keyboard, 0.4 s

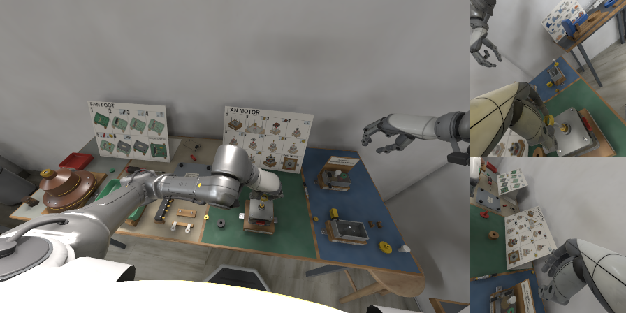R 445 354 356, 11 96 25, -59 -14 80, 24, tips 15 30 134, 25 70 135, 7 71 135, -11 44 71. L 99 496 246, 1 99 12, -100 1 -1, 11, tips 17 -32 122, 18 -70 123, 7 -48 72, -11 -45 64. Base. Head 7 49. Camera 682, 0 75 66, 100 0 0

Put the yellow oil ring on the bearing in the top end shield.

L> s1 i13 l1 x11
